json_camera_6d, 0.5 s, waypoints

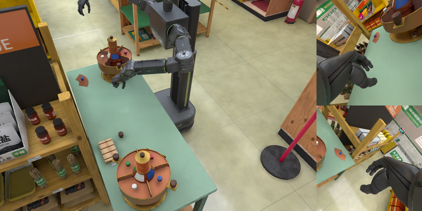R -516 -660 1696, -1 67 75, -71 52 -47, 37, tips 13 14 105, 20 64 106, 5 64 105, -9 34 55, -18 33 50. L -235 -116 1457, -1 68 73, 94 26 -24, 27, tips 12 -19 104, 20 -59 105, 5 -59 105, -8 -34 55, -18 -33 50. Base. Camera 1170, 1 -68 -74
{"right": {"position": [-0.516, -0.660, 1.696], "rotation": [0.705, 0.533, -0.468, -0.709, 0.522, -0.473], "gripper": 0.037, "thumb": [0.013, 0.014, 0.105], "index": [0.020, 0.064, 0.106], "middle": [0.005, 0.064, 0.105], "ring": [-0.009, 0.034, 0.055], "little": [-0.018, 0.033, 0.050]}, "left": {"position": [-0.235, -0.116, 1.457], "rotation": [0.353, -0.683, 0.640, 0.936, 0.262, -0.237], "gripper": 0.027, "thumb": [0.012, -0.019, 0.104], "index": [0.020, -0.059, 0.105], "middle": [0.005, -0.059, 0.105], "ring": [-0.008, -0.034, 0.055], "little": [-0.018, -0.033, 0.050]}, "base": [0.000, 0.000, 0.000]}

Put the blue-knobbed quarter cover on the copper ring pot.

{"right": {"position": [-0.549, -0.438, 1.634], "rotation": [0.985, 0.171, 0.040, -0.099, 0.728, -0.679], "gripper": 0.037, "thumb": [0.012, 0.013, 0.105], "index": [0.020, 0.064, 0.106], "middle": [0.005, 0.064, 0.105], "ring": [-0.009, 0.034, 0.055], "little": [-0.018, 0.033, 0.050]}, "left": {"position": [-0.235, -0.115, 1.457], "rotation": [0.354, -0.683, 0.639, 0.935, 0.262, -0.237], "gripper": 0.027, "thumb": [0.012, -0.019, 0.104], "index": [0.020, -0.059, 0.105], "middle": [0.005, -0.059, 0.105], "ring": [-0.008, -0.034, 0.055], "little": [-0.018, -0.033, 0.050]}, "base": [0.000, 0.000, 0.000]}
